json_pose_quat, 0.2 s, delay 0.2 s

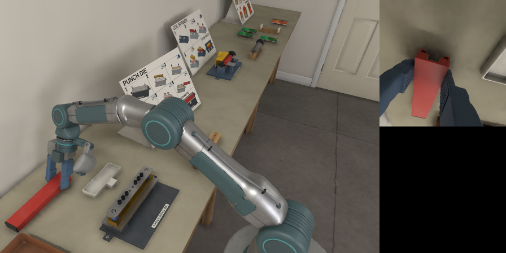R 745 34 27, 1 34 -94, -100 3 1, 46. Base. Camera 117 530 820, 28 -75 -60, -92 -39 6
{"arm": {"position": [0.745, 0.034, 0.027], "rotation": [0.123, -0.685, 0.708, 0.123], "gripper": 0.046}, "base": [0.000, 0.000, 0.000]}

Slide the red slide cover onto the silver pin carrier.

{"arm": {"position": [0.716, 0.027, 0.102], "rotation": [0.148, -0.536, 0.826, 0.096], "gripper": 0.036}}
